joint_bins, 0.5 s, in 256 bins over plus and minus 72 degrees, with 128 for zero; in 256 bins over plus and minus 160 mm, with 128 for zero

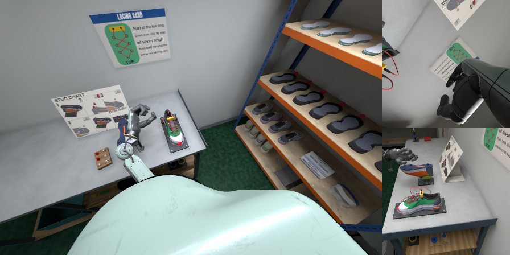R joints -16 5 111 -83 -55 -26, 636 -86 306, 22 -96 14, 97 24 10, 12, tips 22 34 129, 23 78 130, 8 52 90, -13 48 80. Torso joints 712. Base. Camera 94 -35 822, 51 -28 -81, -48 -88 0

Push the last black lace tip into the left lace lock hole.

137 126 108 114 138 155 14 128 130 127 129 124 128 128 128 128 128 128 128 128 128 128 128
